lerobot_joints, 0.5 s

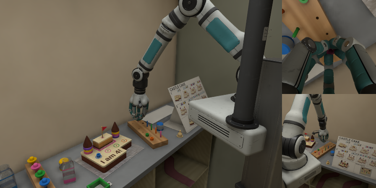R joints -32 39 107 -3 30 20, 514 281 964, 8 2 -100, 96 25 9, 13, tips 0 -9 146, 11 -4 147, 10 14 146, -11 14 147, -10 -4 146. Torso joints 809. Camera -439 674 1441, 87 -37 -31, -40 -92 -1
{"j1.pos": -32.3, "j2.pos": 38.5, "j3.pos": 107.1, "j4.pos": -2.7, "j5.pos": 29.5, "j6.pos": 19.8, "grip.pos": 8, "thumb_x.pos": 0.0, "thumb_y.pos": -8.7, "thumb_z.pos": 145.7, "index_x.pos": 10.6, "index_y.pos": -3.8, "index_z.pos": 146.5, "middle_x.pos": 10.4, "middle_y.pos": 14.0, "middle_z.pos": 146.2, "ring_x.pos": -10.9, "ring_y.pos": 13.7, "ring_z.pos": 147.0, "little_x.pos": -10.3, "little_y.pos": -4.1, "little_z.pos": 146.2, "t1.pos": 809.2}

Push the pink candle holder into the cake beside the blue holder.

{"j1.pos": -44.0, "j2.pos": 36.7, "j3.pos": 106.3, "j4.pos": -3.4, "j5.pos": 32.7, "j6.pos": 27.4, "grip.pos": 0, "thumb_x.pos": 0.0, "thumb_y.pos": 2.6, "thumb_z.pos": 138.8, "index_x.pos": -6.4, "index_y.pos": 3.7, "index_z.pos": 135.0, "middle_x.pos": -0.1, "middle_y.pos": -1.5, "middle_z.pos": 135.4, "ring_x.pos": 2.1, "ring_y.pos": -3.0, "ring_z.pos": 135.5, "little_x.pos": 4.8, "little_y.pos": 5.3, "little_z.pos": 135.2, "t1.pos": 809.1}
